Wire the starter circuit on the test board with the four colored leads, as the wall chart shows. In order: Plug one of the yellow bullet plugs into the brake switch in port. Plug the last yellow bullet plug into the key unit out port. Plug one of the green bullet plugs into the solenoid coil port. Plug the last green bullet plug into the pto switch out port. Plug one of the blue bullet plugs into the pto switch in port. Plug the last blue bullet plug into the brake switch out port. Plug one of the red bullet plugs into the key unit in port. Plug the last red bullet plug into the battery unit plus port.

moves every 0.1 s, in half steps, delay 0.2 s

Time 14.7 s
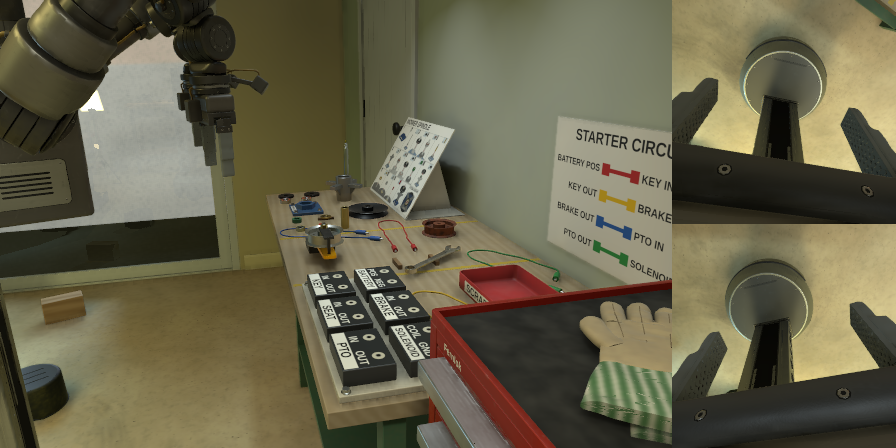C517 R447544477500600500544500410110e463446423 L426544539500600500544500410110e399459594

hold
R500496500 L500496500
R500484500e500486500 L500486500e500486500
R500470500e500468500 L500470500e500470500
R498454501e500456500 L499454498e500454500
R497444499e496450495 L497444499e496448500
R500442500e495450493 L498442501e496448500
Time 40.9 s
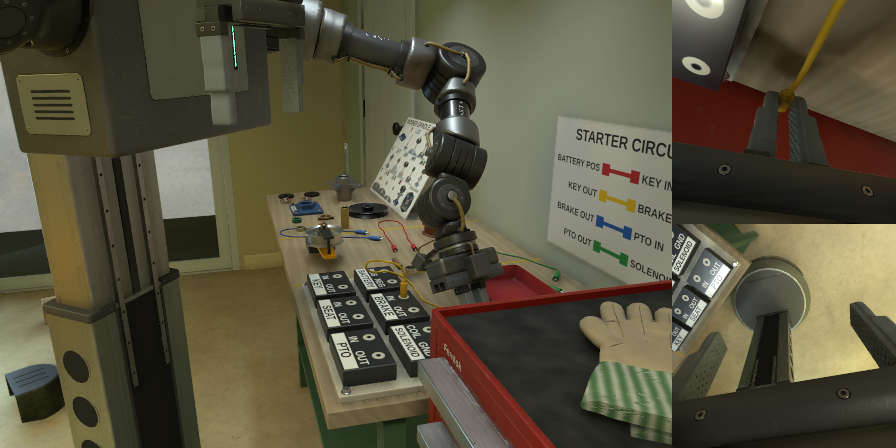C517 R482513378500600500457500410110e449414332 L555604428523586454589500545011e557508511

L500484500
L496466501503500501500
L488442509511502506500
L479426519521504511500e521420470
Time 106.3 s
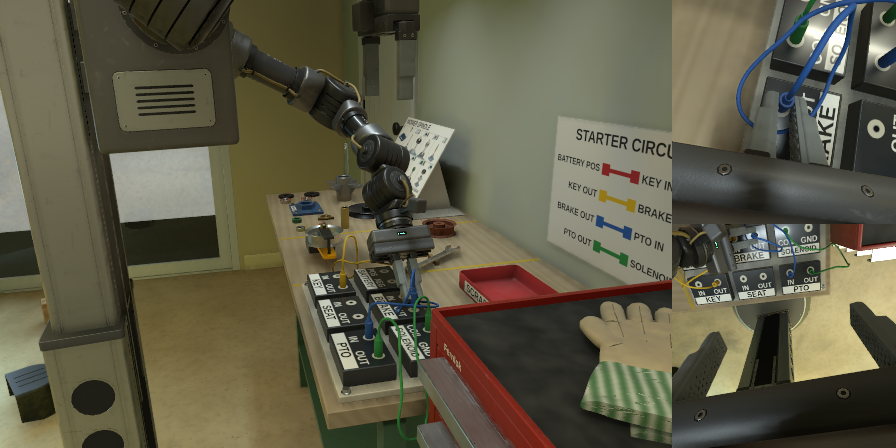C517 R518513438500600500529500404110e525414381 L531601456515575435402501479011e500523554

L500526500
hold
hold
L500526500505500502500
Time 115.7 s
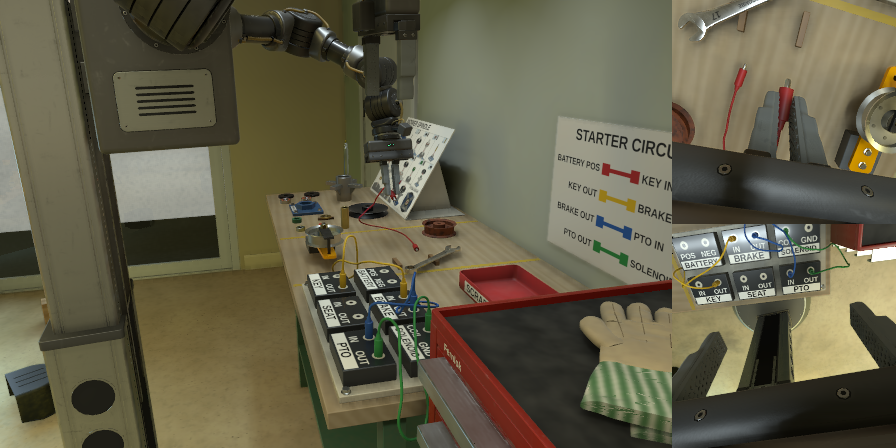C517 R518513438500600500529500404110e525414381 L532576556507596473403500476011e478481598

L480430465523468510500
L478436461522468513500
L477442457520466514500
L476448454521466515500e549436438
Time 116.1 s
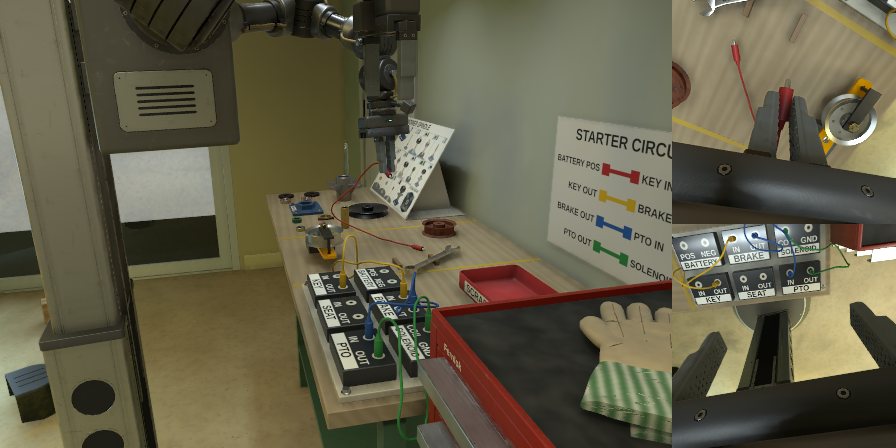C517 R518513438500600500529500404110e525414381 L528561550506599490411501455011e481470595

L473456453519466516500e551432427
L473462453520466518500e550430418
L472468451518466519500e545442418
L470474450516466519500e540456422
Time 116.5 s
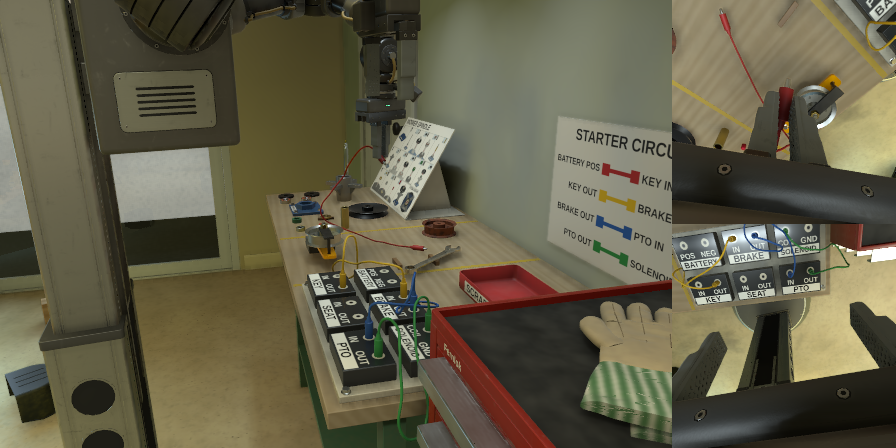C517 R518513438500600500529500404110e525414381 L523551541497600504423500436011e490458584

L470482450516466519500e537466423
L470488450514466520500e535478424
L470496450512466521500e533494431
L471502447512466521500e531500436
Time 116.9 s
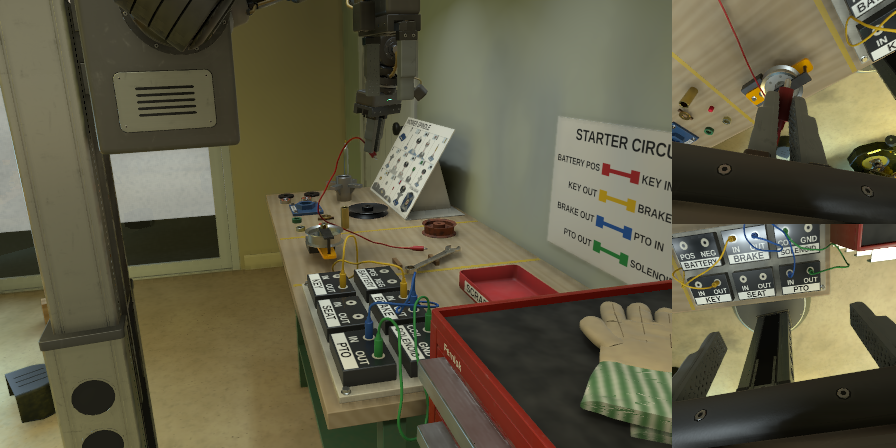C517 R518513438500600500529500404110e525414381 L518547531483598513440500420011e498449568

L469508448511468522500e529504437
L471514447509468522500e530518443
L470522450507466523500e527536459
L472528451507466523500
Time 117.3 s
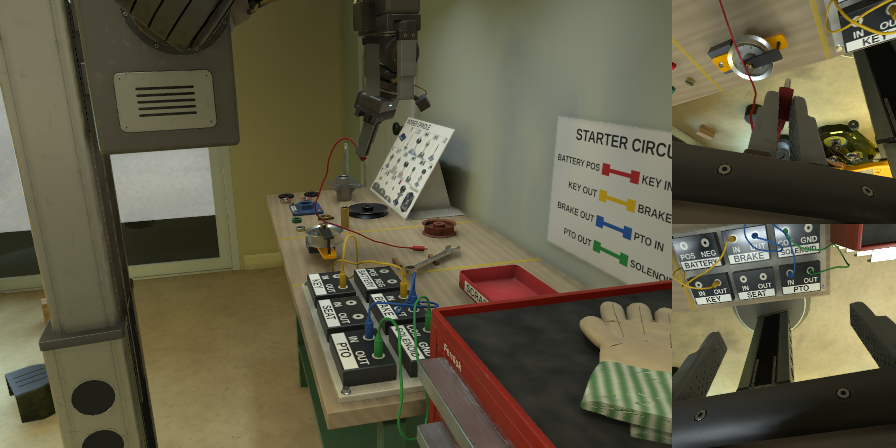C517 R518513438500600500529500404110e525414381 L512547521466593515459500409011e504448555

L474534454505466524500
L474540456505466524500
L475548458503468525500
L475554458501468525500
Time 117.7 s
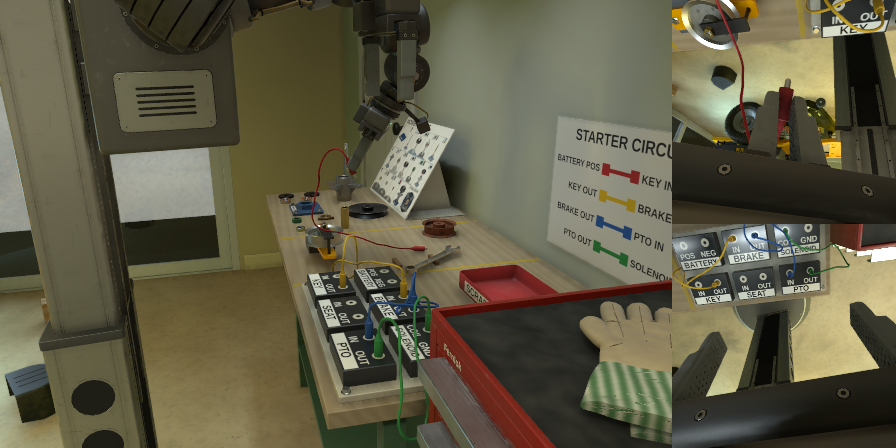C517 R518513438500600500529500404110e525414381 L506553512449585509481500402011e509456547

L477562462499466524500
L480568465499466524500
L482576470498466522500
L483580472496468523500
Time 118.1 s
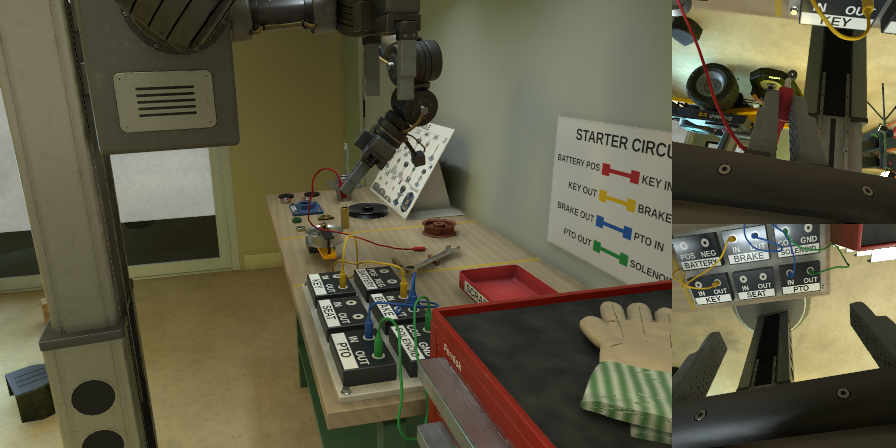C517 R518513437500600500529500404110e525414381 L502564504434575497504500400011e513472545

L487592477495470521500
L490600480496474519500
L492594486498482511500
L495580491498490505500
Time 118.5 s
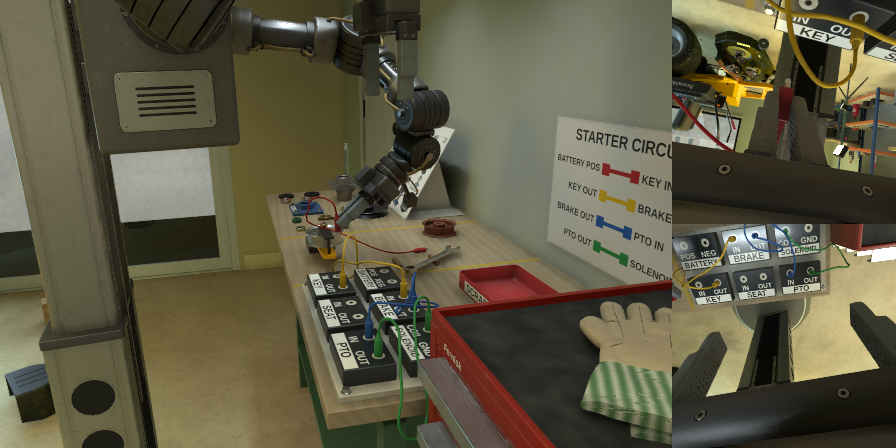C517 R518513438500600500529500404110e525414381 L499581499425564481525500403011e513491544

L499558496
L499538498500498500500
L500518500
L500506500
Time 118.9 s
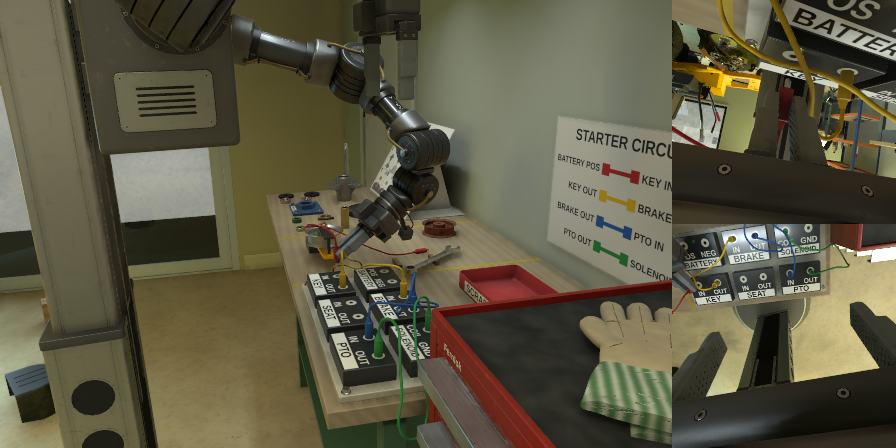C517 R518513438500600500529500404110e525414381 L498595497424560475531500405011e511506539

hold
hold
L498506501
L499512498498500501500
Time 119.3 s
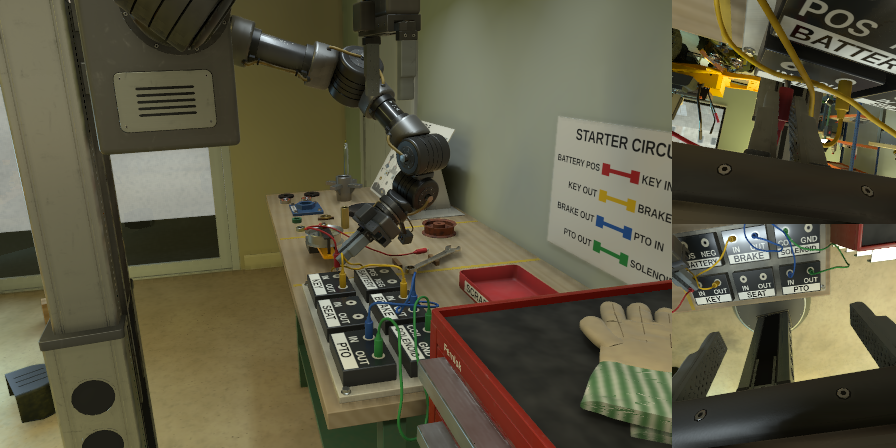C517 R518513438500600500529500404110e525414381 L498596497424560475532500405011e511508538

L499514498
L500514500
L500514500
L500516500
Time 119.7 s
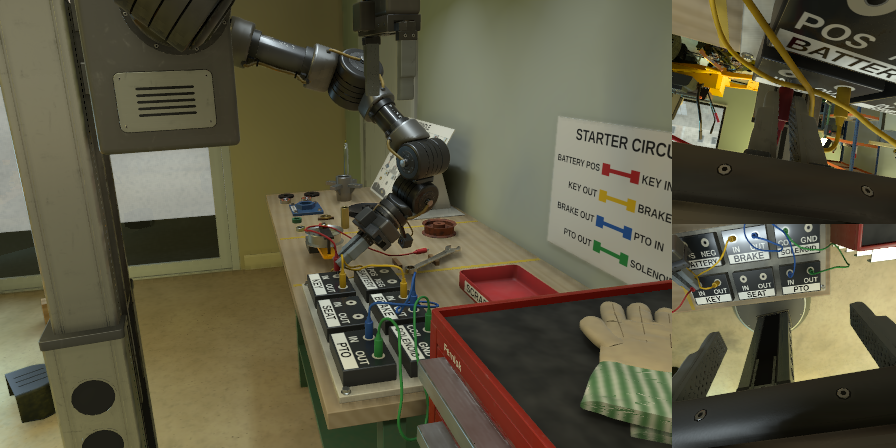C517 R518513438500600500529500404110e525414381 L498598497424560474532499405011e510509536

L500520500
L498524501502500499500
L500526500
L498528501
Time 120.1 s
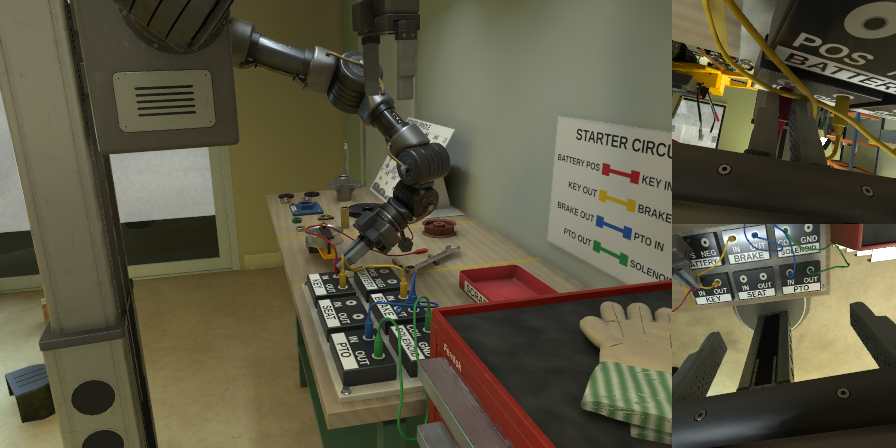C517 R518513438500600500529500404110e525414381 L498600497424559474532499405011e510511534

L498526501
L498522501
hold
hold
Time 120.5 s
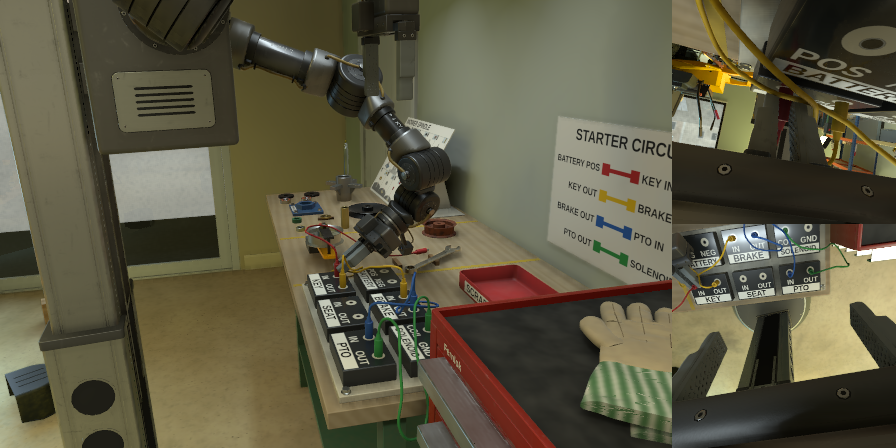C517 R518513437500600500529500404110e525414381 L498602497423558474532500405011e510512531

L498512501
L498504501
L500500500
L500498500
hold
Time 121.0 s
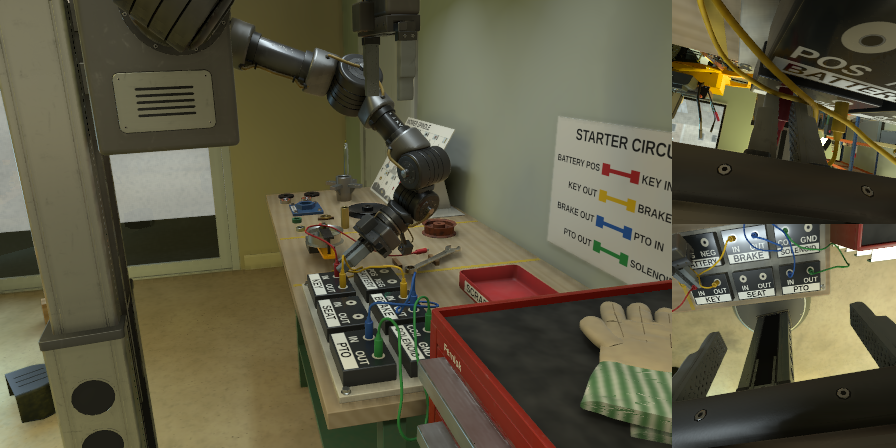C517 R518513437500600500529500404110e525414381 L498602497424559474532500405011e510512533

hold
hold
hold
L500498500500500500523
hold
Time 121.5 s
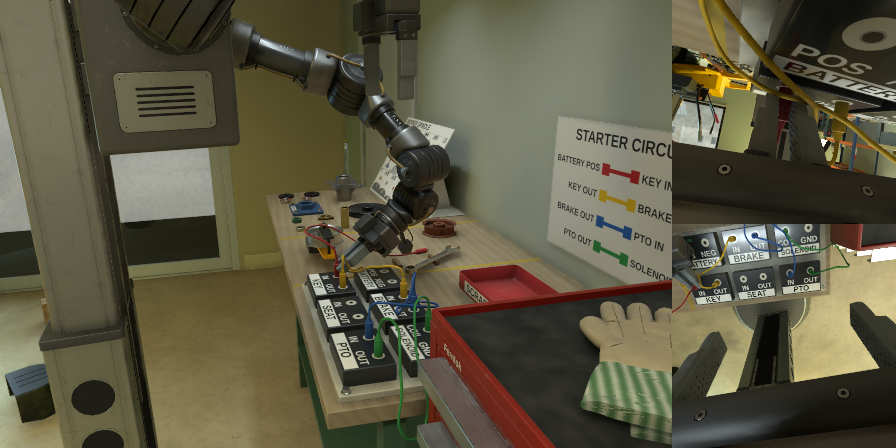C517 R518513438500600500529500404110e525414381 L498602497424560474532500405011e510512534

hold
hold
hold
hold
L505494502
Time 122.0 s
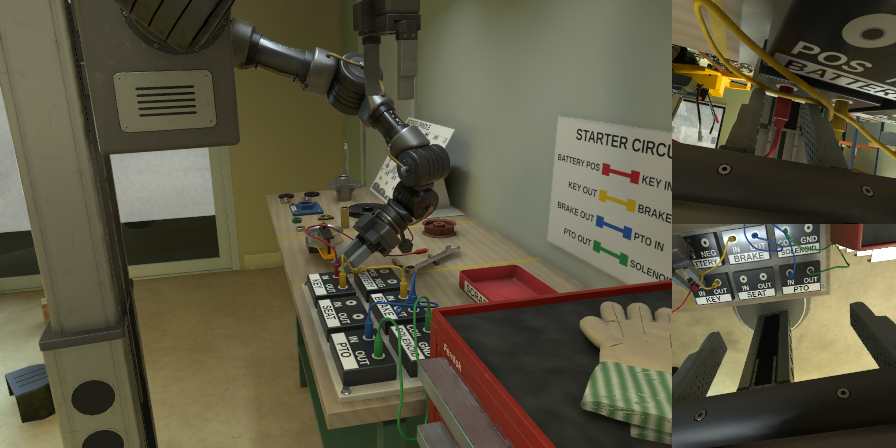C517 R518513438500600500529500404110e525414381 L498601497424560474532500405034e510511534

L517484506
L532466511501500497500
L543446517502500495500
L551426525504498488500
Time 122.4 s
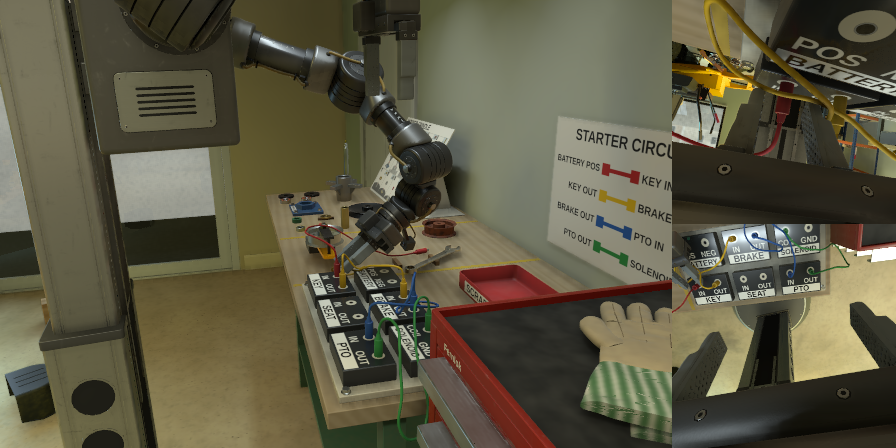C517 R518513438500600500529500404110e525414381 L500599498424560474532500405034e510510534

L549414532507498480500
L545416538510498470500
L541426544514498464500
L540442549513496463500
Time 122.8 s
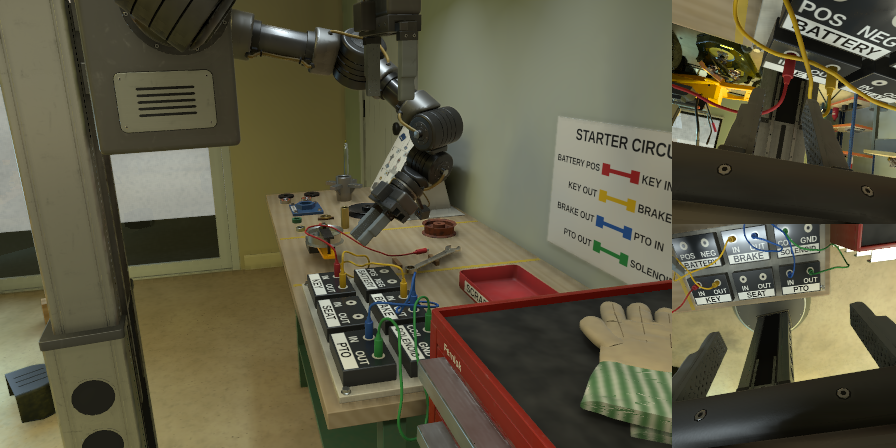C517 R518513437500600500529500404110e525414381 L509585502431568476533500405034e513499540

L543456554514496460500
L547474559515496462500
L550488562515496462500
L554502567513496463500
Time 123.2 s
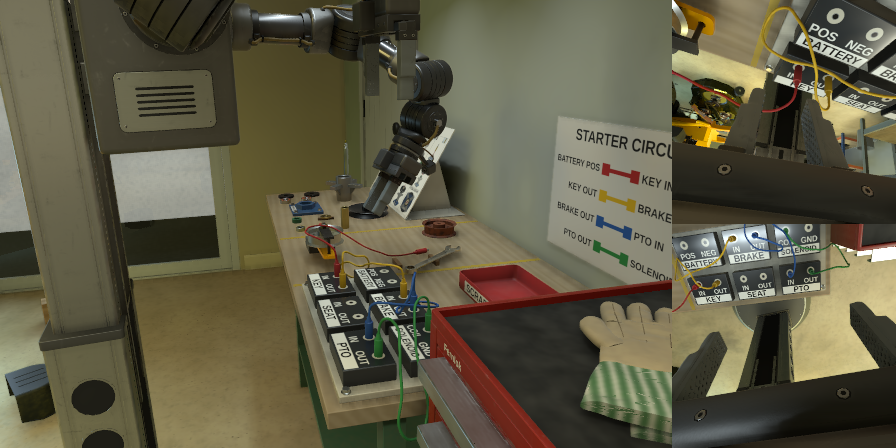C517 R518513438500600500529500404110e525414381 L518574512452586482535500406034e509484557

L555512571515496462500
L554524573515496462500
L554532571517496461500e480498538
L553540570517498461500e482504531
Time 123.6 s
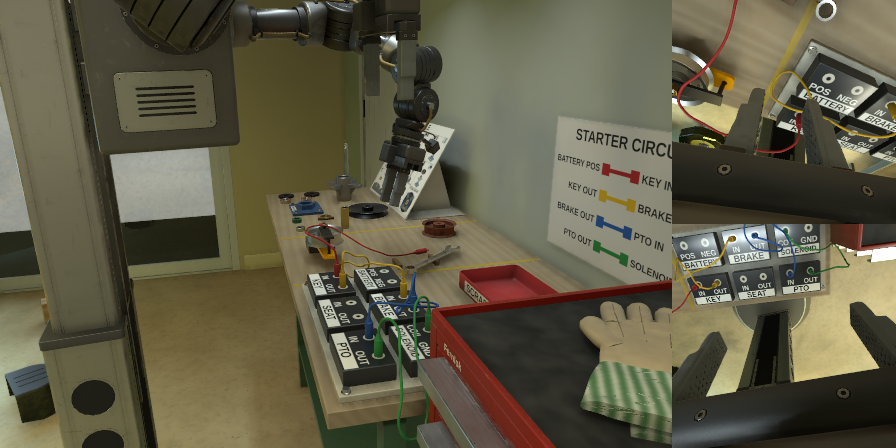C517 R518513438500600500529500404110e525414381 L528575525475596490537500407034e505479567

L552544568517498461500e481526533
L551550564515496462500e474556538
L545556560515496462500e470572538
L541558555517496461500
